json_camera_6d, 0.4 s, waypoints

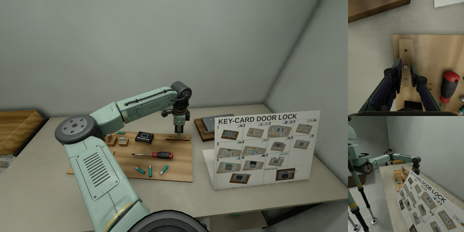R 26 86 707, 0 75 67, -7 66 -74, 18. Base. Camera 1355, 0 -75 -66
{"arm": {"position": [0.026, 0.086, 0.707], "rotation": [0.998, 0.047, -0.049, -0.068, 0.664, -0.745], "gripper": 0.018}, "base": [0.000, 0.000, 0.000]}

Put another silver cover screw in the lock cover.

{"arm": {"position": [0.026, 0.102, 0.721], "rotation": [0.998, 0.047, -0.047, -0.067, 0.663, -0.745], "gripper": 0.018}, "base": [0.000, 0.000, 0.000]}
